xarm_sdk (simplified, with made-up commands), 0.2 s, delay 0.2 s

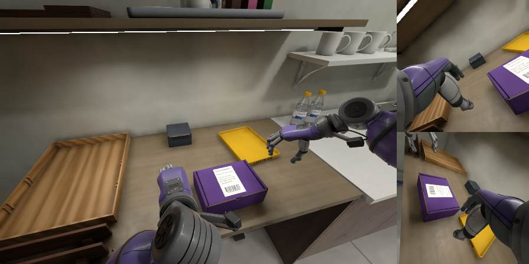R 493 -303 161, 6 9 -99, 51 86 11, 56, tips 15 11 124, 21 82 126, 4 83 126, -13 82 121. L 369 40 159, 39 10 -91, -88 -26 -41, 70, tips 14 -5 125, 21 -89 126, 4 -89 125, -12 -89 122. Base. Camera 106 -3 532, 82 -3 -57, -4 -100 0
right.set_servo_cartesian([492.7, -303.0, 160.8, 173.9, 0.1, 149.4])
right.set_gripper_position(498)
right.move_thumb(15.2, 11.3, 124.4)
right.move_index(21.2, 82.1, 125.5)
right.move_middle(3.8, 82.9, 125.7)
right.move_ring(-12.5, 82.5, 121.2)
left.set_servo_cartesian([368.7, 40.3, 159.4, -156.0, -0.9, -73.9])
left.set_gripper_position(616)
left.move_thumb(14.5, -4.5, 124.7)
left.move_index(20.8, -89.1, 125.7)
left.move_middle(4.0, -89.1, 125.4)
left.move_ring(-12.4, -89.3, 121.7)
base.move(0.0, 0.0, 0.0)

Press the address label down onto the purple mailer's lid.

finish()
